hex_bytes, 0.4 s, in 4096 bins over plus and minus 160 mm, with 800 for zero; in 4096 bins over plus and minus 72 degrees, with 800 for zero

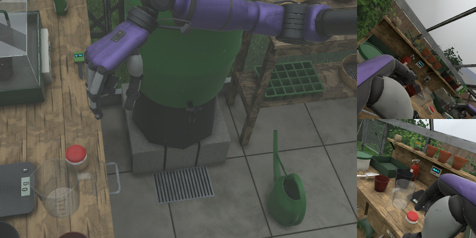R -113 1039 819, -3 92 -40, -78 -26 -56, 47, tips 26 31 217, 27 133 219, 11 76 130, -17 70 116, -38 69 104. L 170 979 257, -32 6 94, 95 3 32, 168, tips 26 18 216, 37 -182 218, 7 -183 219, -22 -184 213, -49 -181 180. Camera 2096, 6 80 60, 100 -7 0

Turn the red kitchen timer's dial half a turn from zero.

624B52A4D8988DF946B83800800800800800800800800800800800800800800800800800800800800800000800800800800800800800800800800800800800800800
